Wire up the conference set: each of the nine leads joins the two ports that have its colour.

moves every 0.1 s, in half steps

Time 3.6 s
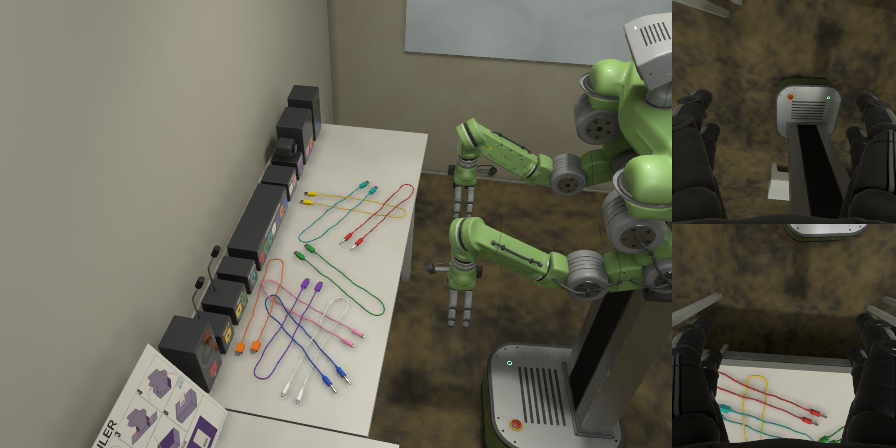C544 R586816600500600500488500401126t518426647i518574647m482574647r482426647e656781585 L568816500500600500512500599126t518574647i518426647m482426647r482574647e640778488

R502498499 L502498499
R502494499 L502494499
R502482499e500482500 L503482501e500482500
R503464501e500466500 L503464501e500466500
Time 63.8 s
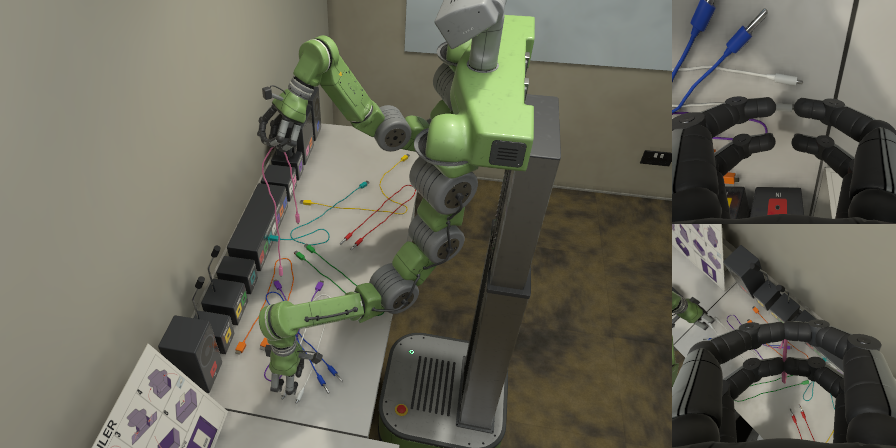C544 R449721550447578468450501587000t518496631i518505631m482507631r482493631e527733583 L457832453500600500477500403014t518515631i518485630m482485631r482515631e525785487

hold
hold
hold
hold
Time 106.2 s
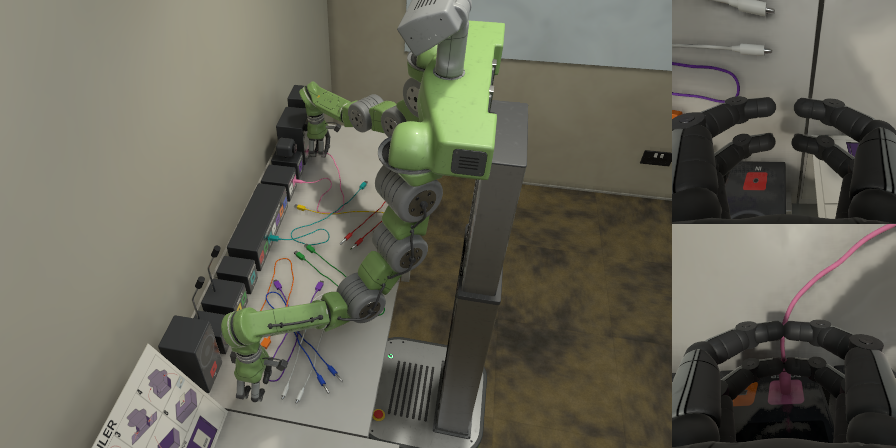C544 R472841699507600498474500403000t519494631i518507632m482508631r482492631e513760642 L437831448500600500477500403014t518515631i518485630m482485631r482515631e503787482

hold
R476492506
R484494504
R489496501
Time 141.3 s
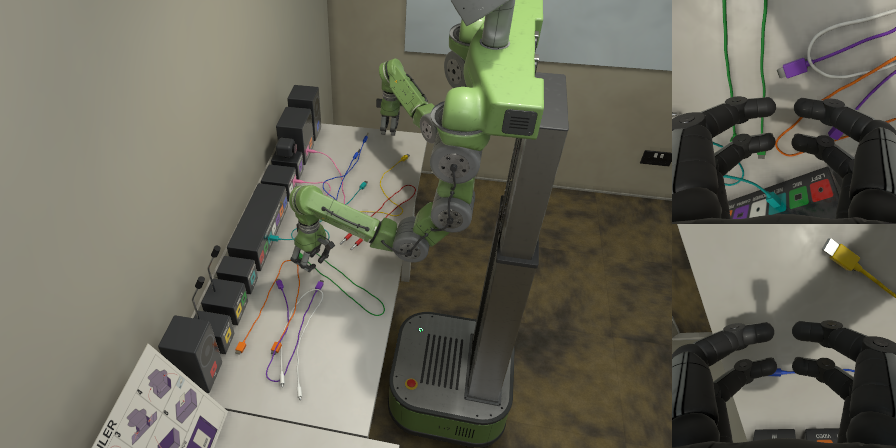C544 R538832718500600500477500403014t518485630i518515631m482515631r482485631e572779650 L469831552500600499432499427014t518515631i518485630m482485631r482515631e540789532

L493552570503514501500
L491560542
L491554517503502501500
L497532502
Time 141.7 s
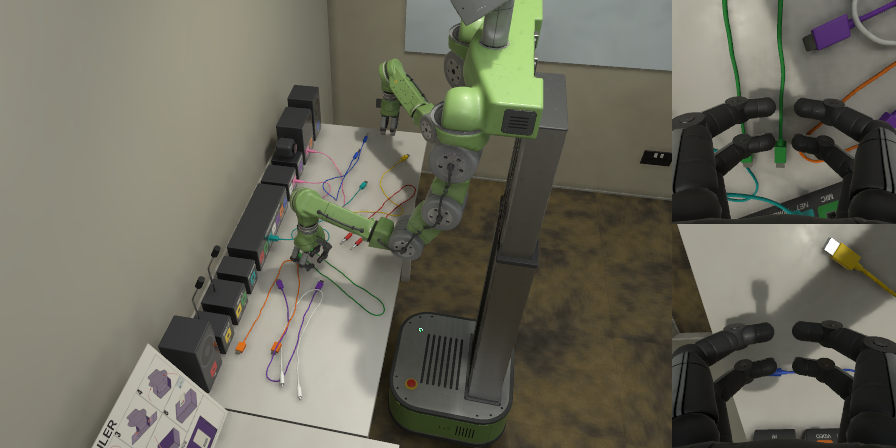C544 R537832718500600500477500403014t518485630i518515631m482515631r482485631e572779650 L467844563501600500427500431014t518515631i518485630m482485631r482515631e538791535

L500510496
hold
hold
hold
hold
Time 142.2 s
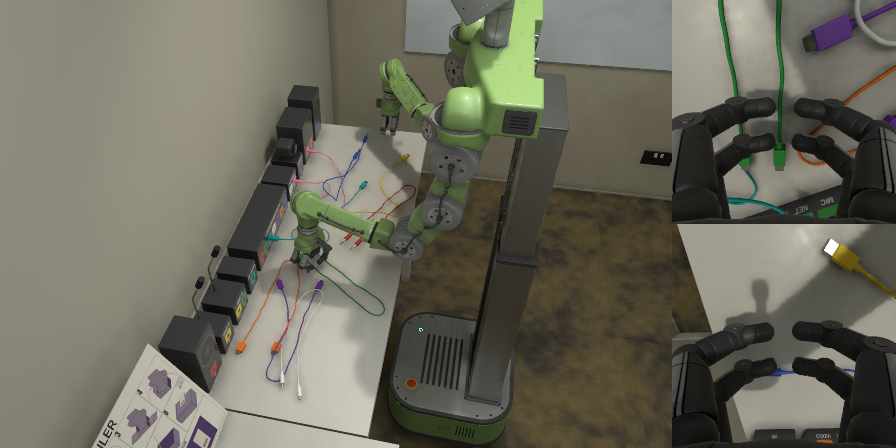C544 R538832718500600500477500403014t518485630i518515631m482515631r482485631e572779650 L467844563500600500427500431014t518515631i518485630m482485631r482515631e539791535

L499500498
L498500497
hold
hold
hold
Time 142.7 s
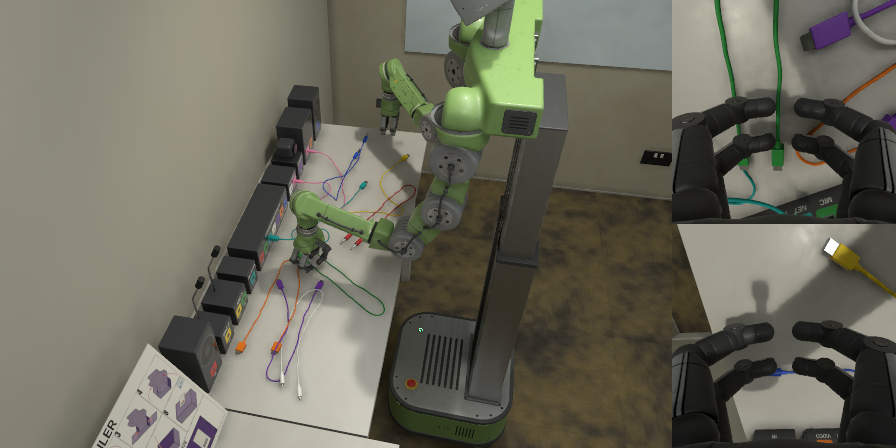C544 R538832718500600500477500403014t518485630i518515631m482515631r482485631e572779650 L466845563500600500427500431014t518515631i518485630m482485631r482515631e538791535

L496504509500504500500
L488508520500508500500
L487514521500508500500
L489518518500506500500
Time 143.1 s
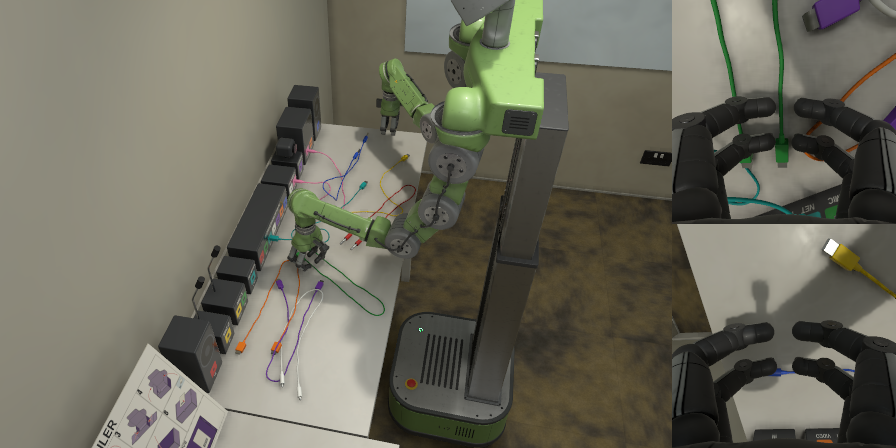C544 R538832718500600500477500403014t518485630i518515631m482515631r482485631e572779650 L464846566500600500424500434014t518515631i518485630m482485631r482515631e536790537

L496520509500504500500
L499518503
L500512500
hold
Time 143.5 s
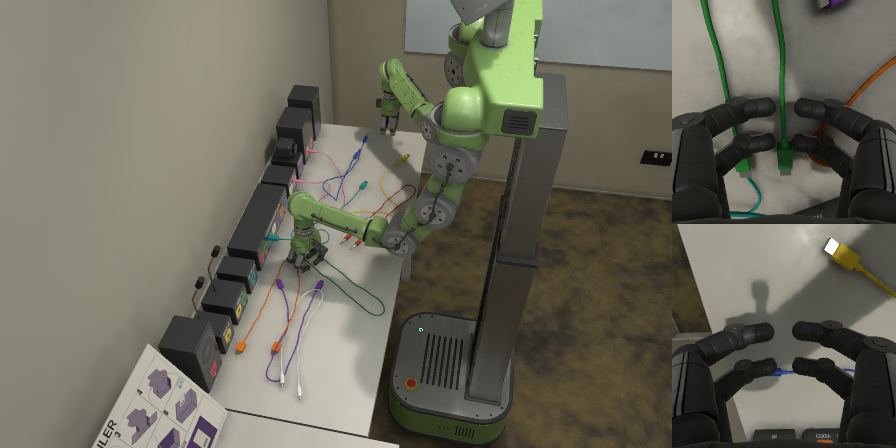C544 R538832718500600500477500403014t518485630i518515631m482515631r482485631e572779650 L463850568500600500423500436014t518515631i518485630m482485631r482515631e535790538

hold
hold
Lt500496500i500504500m500504500r500496500
Lt500495500i500505500m500505500r500495500
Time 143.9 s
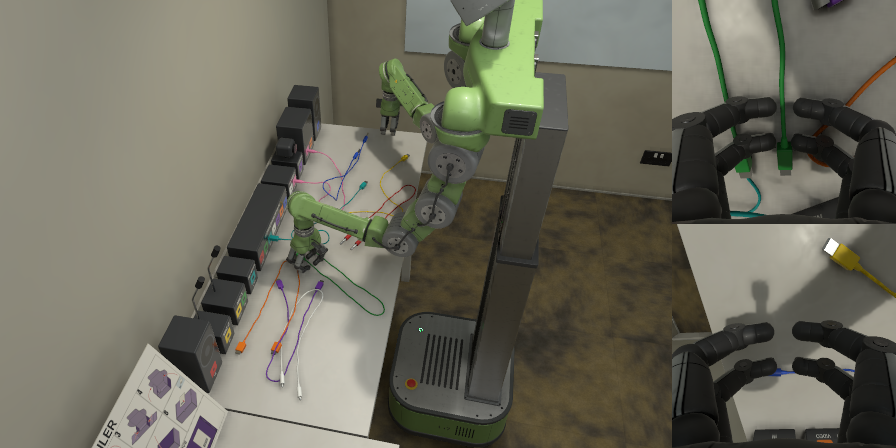C544 R538832718500600500477500403014t518485630i518515631m482515631r482485631e572779650 L463851568500600500423500436011t518513631i518487631m482486631r482514631e535790538

Lt500495500m500505500r500495500
Lt500496500i500505500m500505500r500495500
Lt500497500i500505500m500505500r500495500
Lt500496500i500505500m500505500r500495500
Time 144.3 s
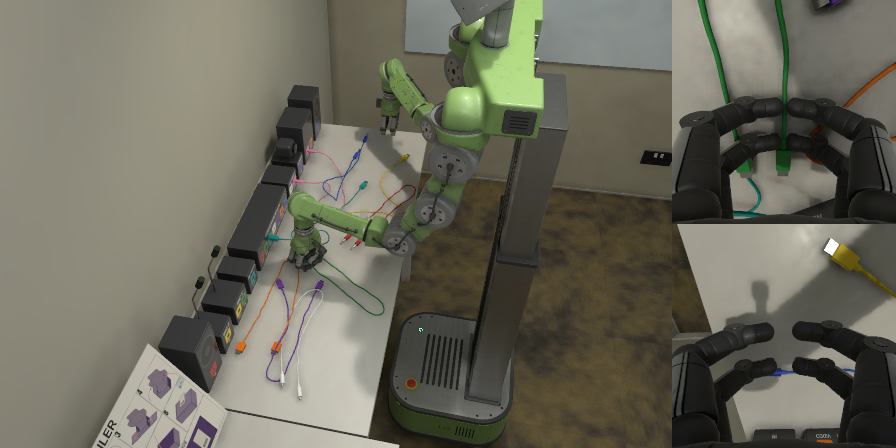C544 R538832718500600500477500403014t518485630i518515631m482515631r482485631e572779650 L463850568500600500423500436001t518509631i518492631m482491631r482510631e535790538

Lt500496500i500505500m500500499r500500499
Lt500495499i500506499
Lt500494499i500507499
Lt500495496i500508495m500509496r500491496
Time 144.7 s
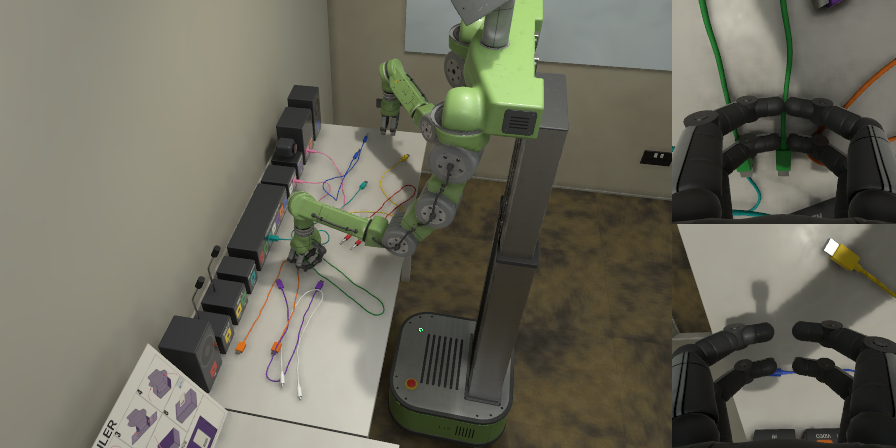C544 R538832718500600500477500403014t518485630i518515631m482515631r482485631e572779650 L463850568500600500423500436000t518507633i518493633m482490631r482510631e535790538

Lt500489491i500518487m500518489r500482489
Lt500483485i500526478m500526481r500474482
Li500526478m500526481r500475481
Lt500483486m500525481
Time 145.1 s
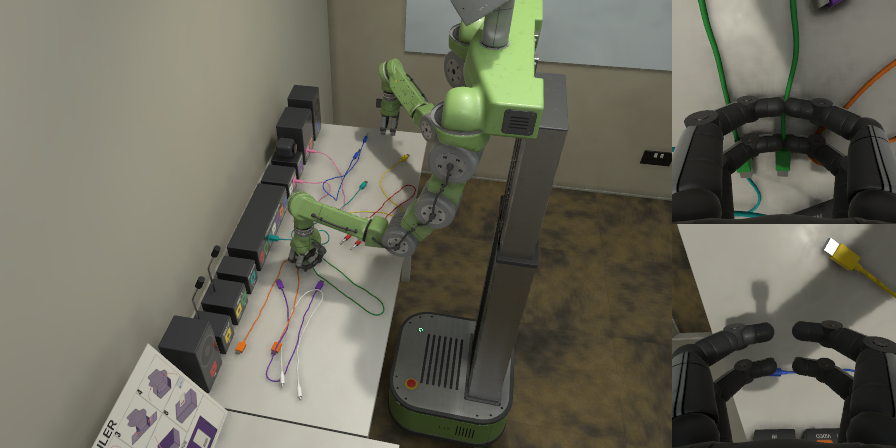C544 R538832718500600500477500403014t518485630i518515631m482515631r482485631e572779650 L463850568500600500423500436000t518507631i518493631m482492630r482507630e535790538

Lr500476482
Lt500485488i500523482m500522484r500479485
Lt500487491i500520486m500519488r500482489
Lt500490493i500516489m500515491r500486492
L502498499t500493495i500513492m500511494r500489495
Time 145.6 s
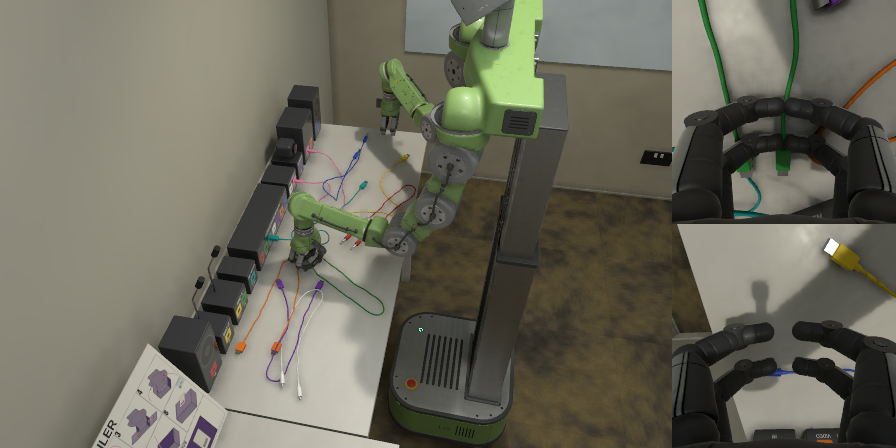C544 R538832718500600500477500403014t518485630i518515631m482515631r482485631e572779650 L463850568500600500423500436000t518507631i518493632m482492630r482508630e535790538

L503490498t500495497i500509495m500508496r500493497
L501480497t500496497i500507496m500506497r500494497
L501470497
L502468499
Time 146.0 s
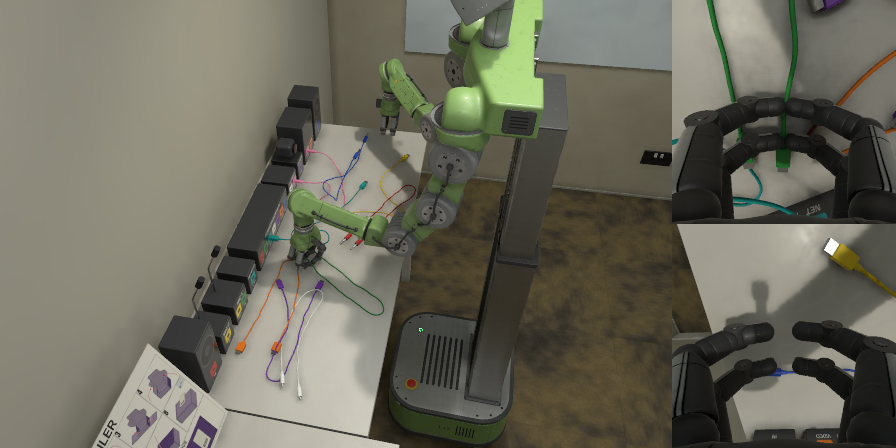C544 R537832718500600500477500403014t518485630i518515631m482515631r482485631e572779650 L463847568500600500423500436000t518508632i518493632m482492631r482508631e535789538

L502480499m500507496
L501492497
hold
hold
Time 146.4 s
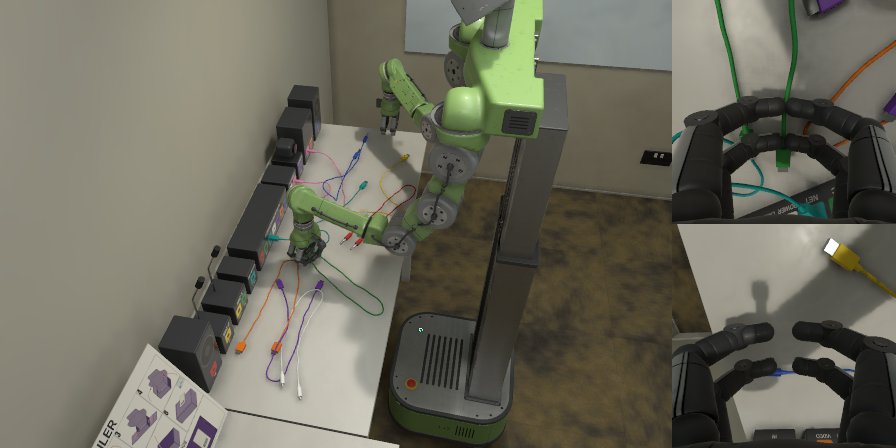C544 R538832718500600500477500403014t518485630i518515631m482515631r482485631e572779650 L463844568500600500423500436000t518508632i518493632m482492631r482508631e534789538

L504472491
L508446477500494500500
L514440451500478500500
L519448428500462500500
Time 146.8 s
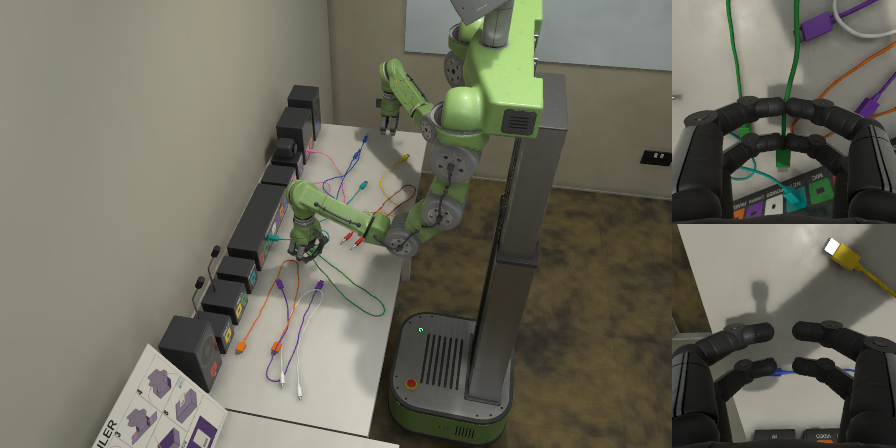C544 R537832718500600500477500403014t518485630i518515631m482515631r482485631e572779650 L465834561500600500431500428000t518508632i518493632m482492631r482508631e536789536

L517468408500452500500
L512488399499446498500
L503498395499440498500
L497502396499438498500
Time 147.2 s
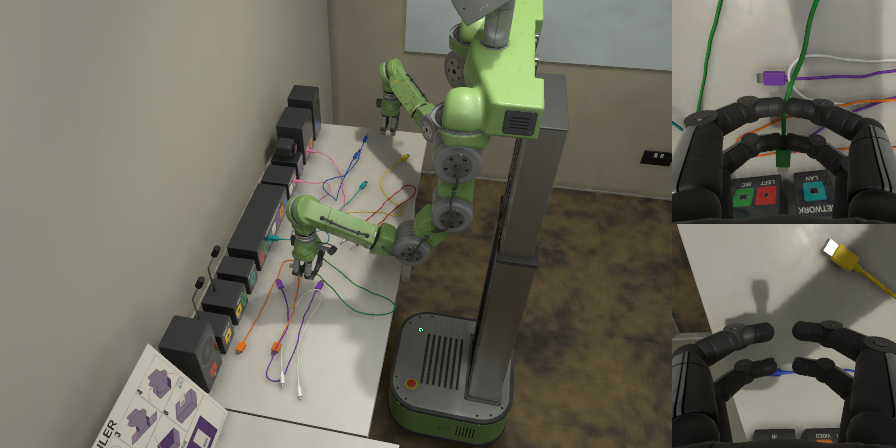C544 R538832718500600500477500403014t518485630i518515631m482515631r482485631e572779650 L467831540500600500466500406000t518508632i518493632m482492631r482508631e540790530

L494502395499438498500
L495500397500436500500
L498498398498436501500
L503498398497436499500
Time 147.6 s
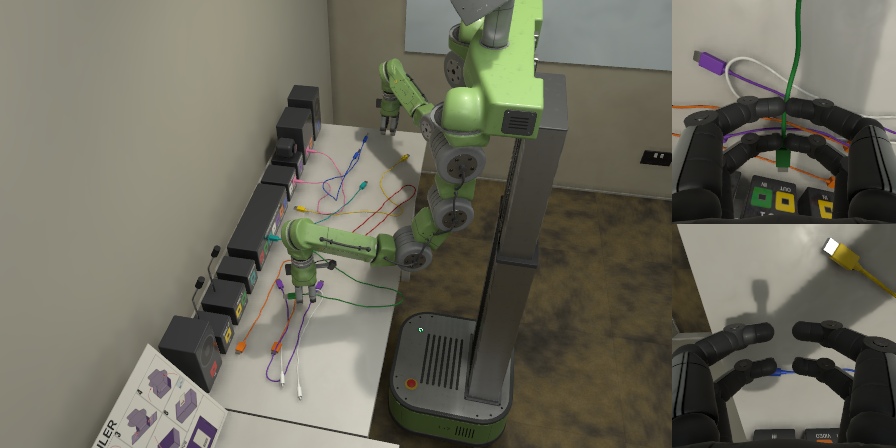C544 R537832718500600500477500403014t518485630i518515631m482515631r482485631e572779650 L465831518500600501513501401000t518508632i518493632m482492631r482508631e539790525

L511500400497438499500
L515500400498438501500
L521498401498438501500
L527498400500440500500
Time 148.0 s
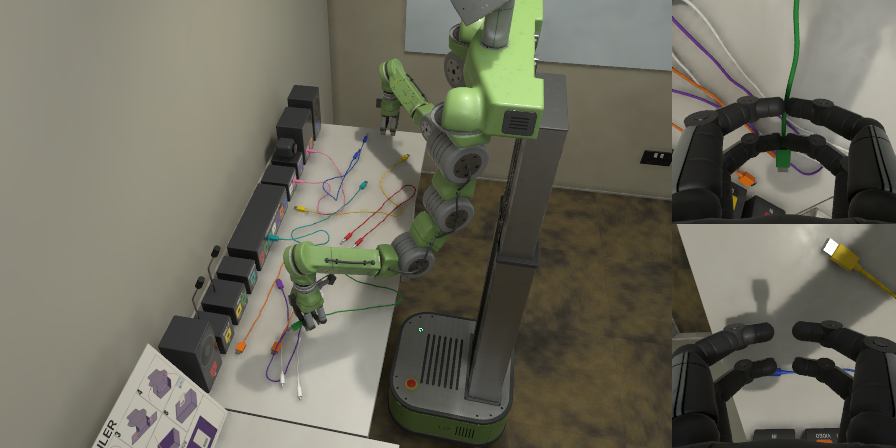C544 R538832718500600500477500403014t518485630i518515631m482515631r482485631e572779650 L468831499500600501552500415000t518508632i518493632m482492631r482508631e539790519

L532500402500442500500
L536500404497444499500
L542498408497446499500
L549500411499446498500
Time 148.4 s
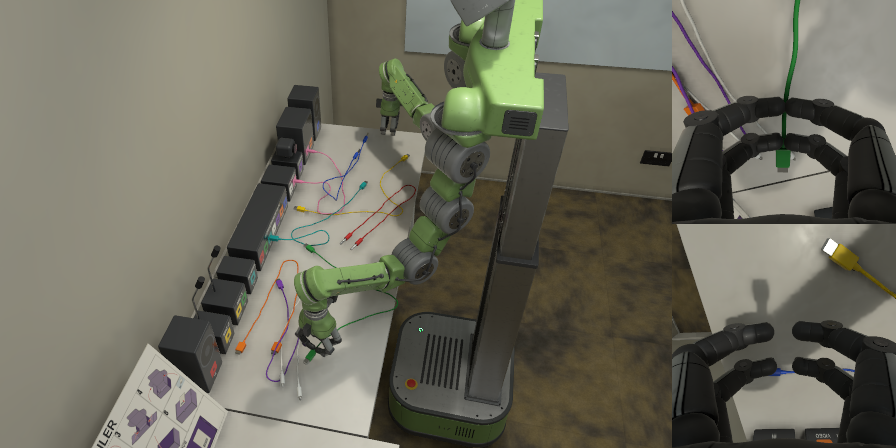C544 R537832718500600500477500403014t518485630i518515631m482515631r482485631e572779650 L477831475500600501586500448000t518508632i518493632m482492631r482508631e540790514

L556508416499450498500
L558522424497454499500
L558552452498464501500
L553576480498476501500
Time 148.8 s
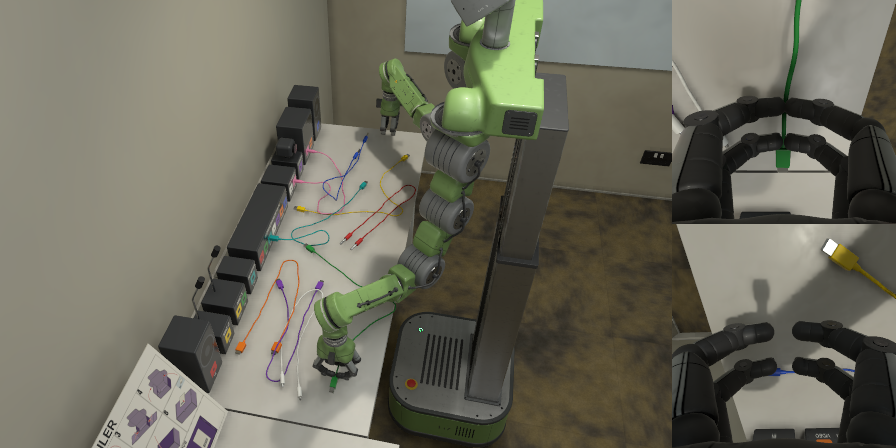C544 R538832718500600500477500403014t518485630i518515631m482515631r482485631e572779650 L487837462500600501597500475000t518508632i518493632m482492631r482508631e544792511

L536576494497488499500
L516560496
L505532497
L503510501
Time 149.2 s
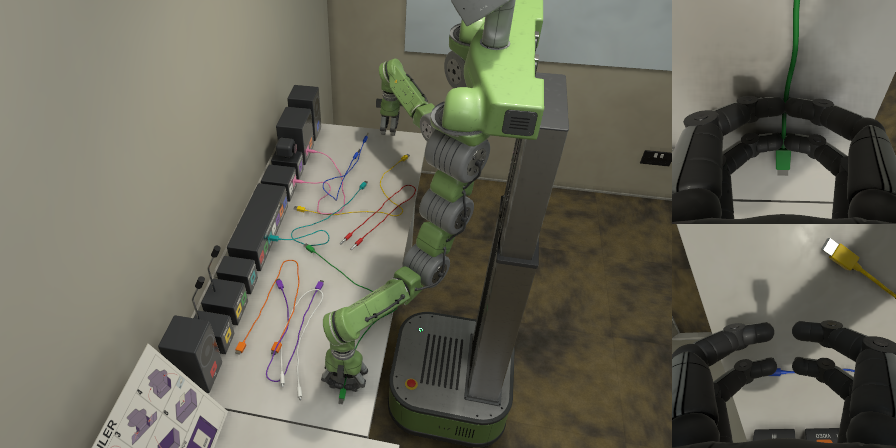C544 R537832718500600500477500403014t518485630i518515631m482515631r482485631e572779650 L492850461500600500598500480000t518508632i518493632m482492631r482508631e548793513

hold
hold
L502500499
hold
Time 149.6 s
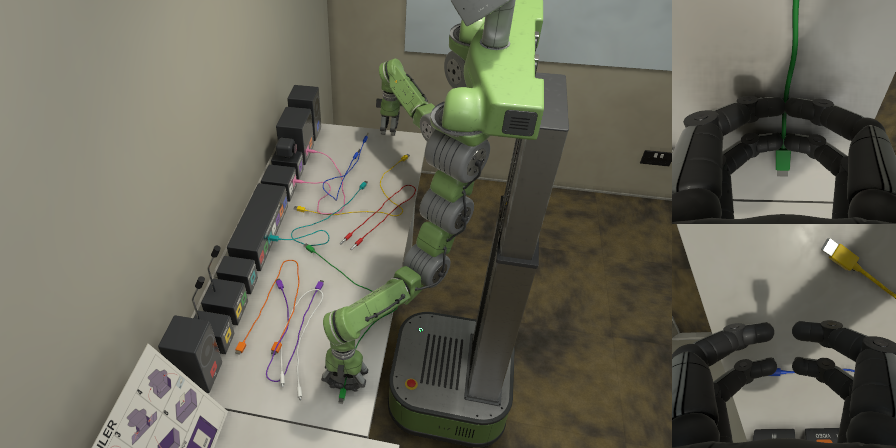C544 R538832718500600500477500403014t518485630i518515631m482515631r482485631e572779650 L492850461500600499598500480000t518508632i518493632m482492631r482508631e548794513

hold
L503502501
hold
hold
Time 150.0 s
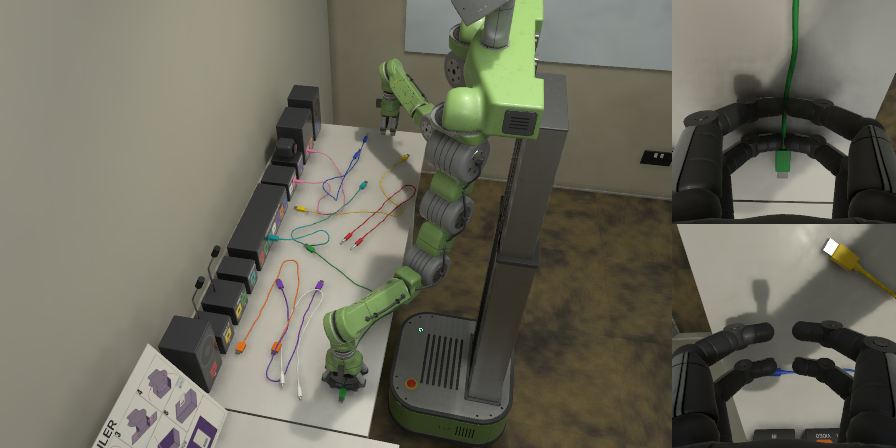C544 R537832718500600500477500403014t518485630i518515631m482515631r482485631e572779650 L492850461500600499598500480000t518508632i518493632m482492631r482508631e548794514

hold
Lt500496497i500506496m500506497r500495497
Lt500501498i500500497m500501498r500500498
Lt500506499i500494499m500495499r500505500
Lt500507499i500492499m500493499r500506500
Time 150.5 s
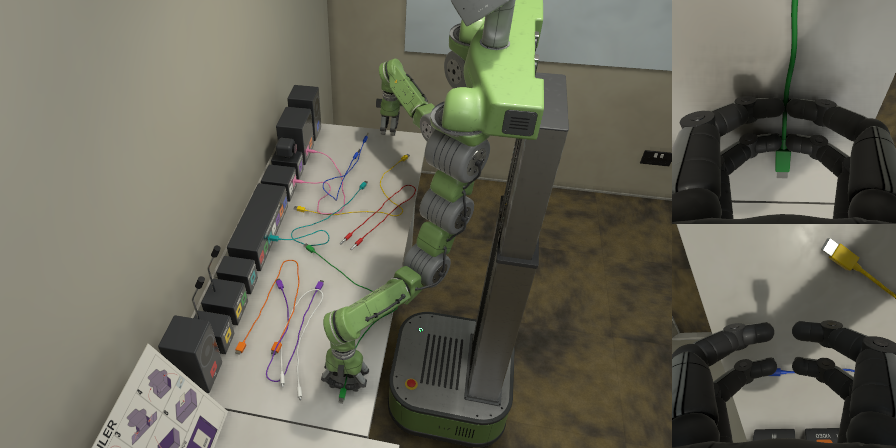C544 R537832718500600500477500403014t518485630i518515631m482515631r482485631e572779650 L492850461500600499598499480004t518511630i518491630m482490630r482511630e548794514

Lt500506500i500492500m500493500r500506500
Li500496500m500496500r500504500
Lr500502500
hold
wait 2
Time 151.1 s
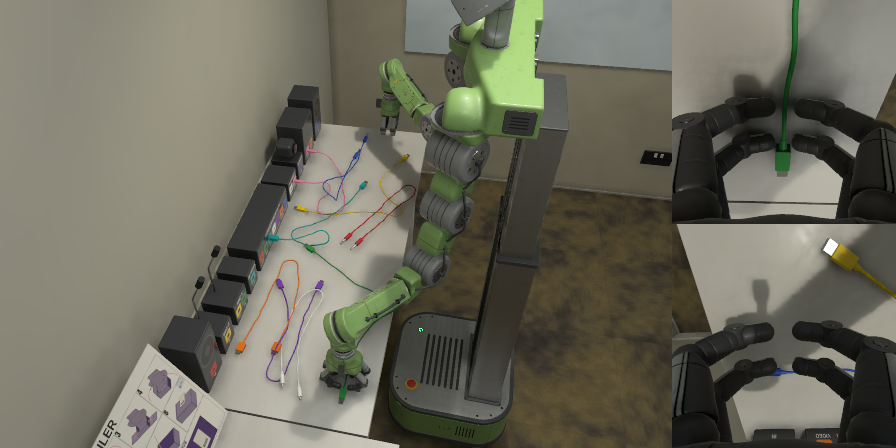C544 R537832718500600500477500403014t518485630i518515631m482515631r482485631e572779650 L492851461500600500598500480014t518515630i518485630m482484630r482515630e548794514

L500484500m500501500
L499458498
L488432495501504502500
L468416492500512500500
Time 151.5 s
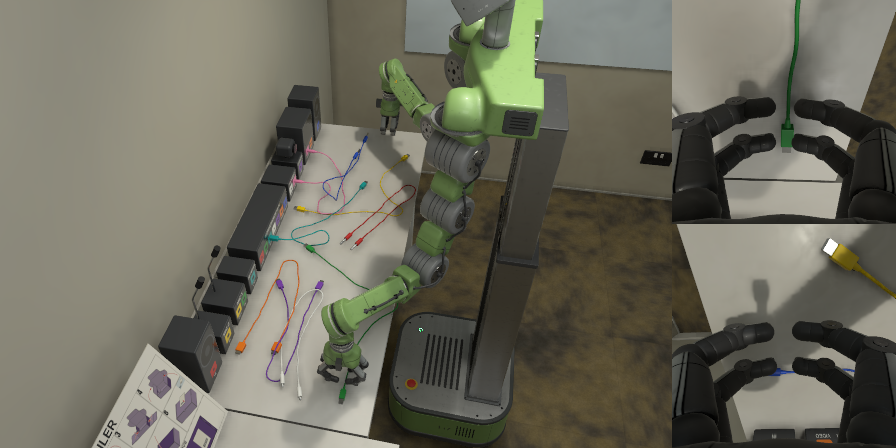C544 R538832718500600500477500403014t518485630i518515631m482515631r482485631e572779650 L490840460500600500598500478014t518515630i518485630m482485630r482515630e547793512

L453426510502524499500
L444452543502536499500
L445476570502542499500
L449490586500546500500
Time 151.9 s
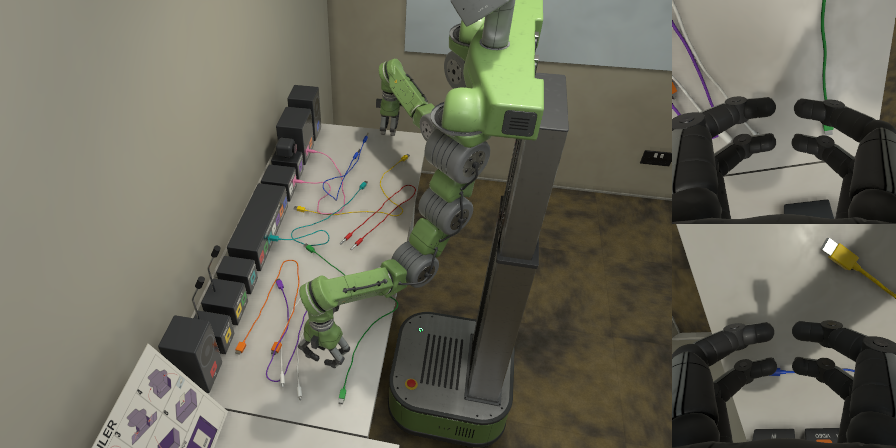C544 R537832718500600500477500403014t518485630i518515631m482515631r482485631e572779650 L478831471500600500588500453014t518515630i518485630m482485630r482515630e540790511

L455498592500550500500
L459498591501552502500
L465498593503554501500
L472500593503554501500
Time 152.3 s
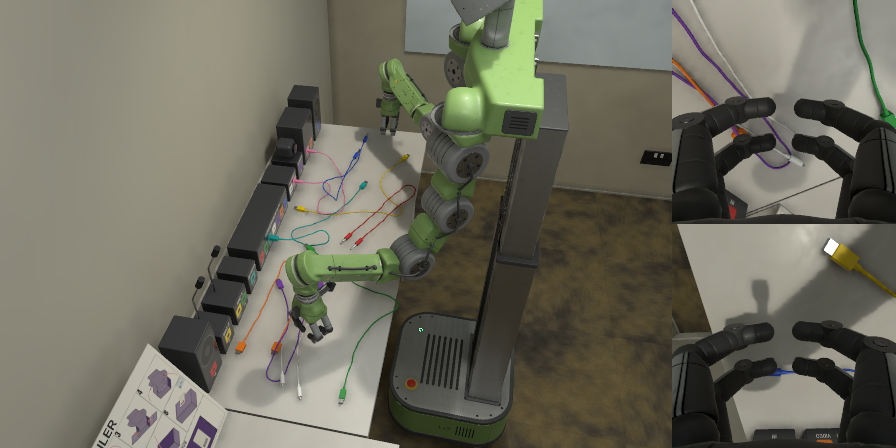C544 R538832718500600500477500403014t518485630i518515631m482515631r482485631e572779650 L469831492501600500563499422014t518515630i518485630m482485630r482515630e538790517

L476500596501554502500
L480498596501554502500
L486500597502554499500
L491500599502554499500
